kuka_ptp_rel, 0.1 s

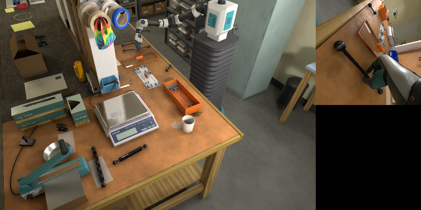R joints 27 47 66 79 -77 -98, 513 -512 17, 40 -14 -91, 33 94 0, 0, tips 15 34 124, 17 55 125, 6 44 73, -10 40 65, -21 39 59. Torso joints 452. Base. Camera 1540 1178 1120, -44 -58 -69, -80 61 0

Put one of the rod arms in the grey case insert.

PTP_REL {A1 0.22, A2 0.08, A3 0.18, A4 -0.06, A5 -0.24, A6 0.29}
GRIP(0.0)
SET_middle({middle_x 0.0, middle_y 0.1, middle_z -1.1})
SET_ring({ring_x 0.0, ring_y 0.0, ring_z -1.1})
